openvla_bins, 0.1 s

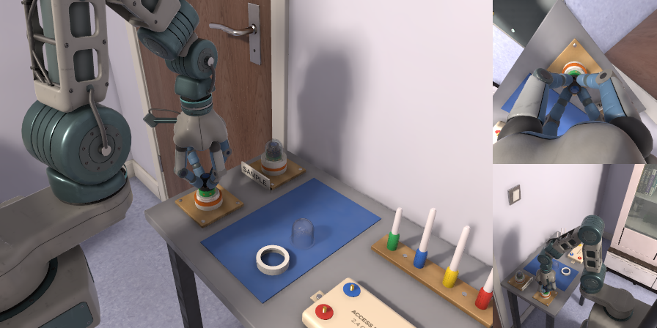R -85 27 886, 4 82 56, 77 -39 50, 18, tips 0 -19 156, 18 0 157, 0 18 157, -19 0 157. Camera 591, -4 -82 -56

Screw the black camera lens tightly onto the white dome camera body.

128 128 128 130 163 152 5 128 128 128 128 128 128 128 128 128 128 128 128
